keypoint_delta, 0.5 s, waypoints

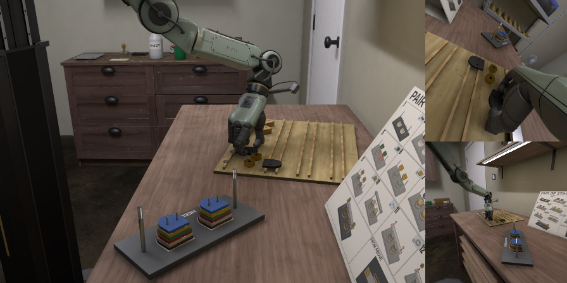R 95 445 1091, 0 100 0, -59 0 -81, 28, tips 22 23 129, 22 89 130, 8 53 90, -13 48 79. Base. Camera 452, -1 35 94, 100 2 0

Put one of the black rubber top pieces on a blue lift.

R500496500502501504498501496t500501500i500499500m500500499r500500499 B500500500
